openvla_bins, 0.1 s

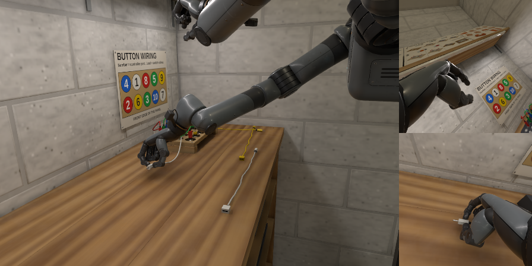R -149 108 875, -15 98 -13, -82 -5 57, 0, tips 17 33 107, 25 56 109, 6 44 70, -13 41 62. L -40 -280 765, -45 38 81, 34 91 -24, 12, tips 17 -27 123, 25 -66 125, 6 -43 74, -13 -40 66. Base. Camera 1226, -2 -96 -27

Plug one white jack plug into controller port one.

127 110 137 141 126 124 0 128 128 128 127 127 128 128 128 128 128 128 128 128 128 128 128 128 128 32 128 128 128 128 128 128 128 128 128 128 128 128 128 128 128
